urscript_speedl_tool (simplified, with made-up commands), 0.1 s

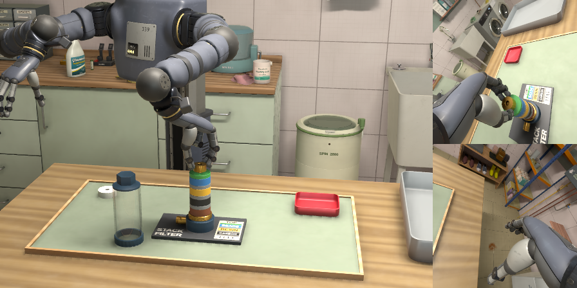R -509 452 1604, 0 100 0, -58 0 -81, 96, tips 15 -12 123, 21 106 124, 4 106 125, -13 107 122, -28 104 102. L -37 511 1349, 1 100 0, -83 0 -56, 25, tips 14 -26 124, 24 -66 125, 6 -66 126, -10 -43 56, -22 -42 51. Base. Camera 693, 0 33 95, 100 0 0

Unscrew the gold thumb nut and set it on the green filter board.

right: speedl(in_tool([0.000, 0.000, 0.000, 0.00, 0.00, 0.00]), a=5)
right: rq_move(0)
right: set_thumb([0.000, 0.000, 0.000])
right: set_index([0.000, 0.000, 0.000])
right: set_middle([0.000, 0.000, 0.000])
right: set_ring([0.000, 0.000, 0.000])
right: set_little([0.000, 0.000, 0.000])
left: speedl(in_tool([0.000, 0.000, 0.000, -0.02, 0.00, 0.48]), a=5)
left: rq_move(179)
left: set_thumb([0.002, 0.018, 0.002])
left: set_index([0.000, -0.017, 0.001])
left: set_middle([0.000, -0.017, 0.002])
left: set_ring([0.000, 0.000, 0.000])
left: set_little([0.000, 0.000, 0.000])
set_base([0.000, 0.000, 0.00])
